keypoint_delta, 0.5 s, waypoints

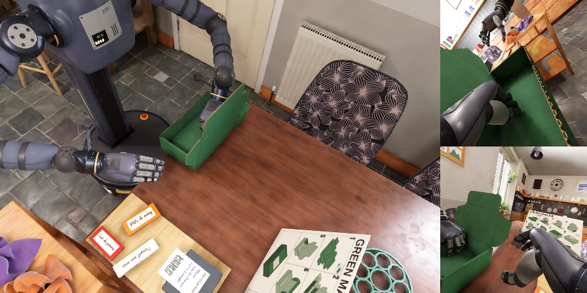R -160 725 398, 62 72 31, 78 -52 -34, 59, tips 15 10 124, 21 84 126, 4 84 125, -12 84 122, -28 87 110. L 0 847 607, -1 98 -21, 42 19 89, 0, tips 12 -51 121, 21 -44 123, 4 -52 125, -13 -51 121, -28 -53 109. Base. Camera 1612, 5 84 54, 100 -6 0

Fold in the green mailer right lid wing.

R523503484495485535493523469t500495500i500506500m500506500r500506500l500505499 L502521499500502506500502506t506477487i499511494m501510495r500500500 B500500500
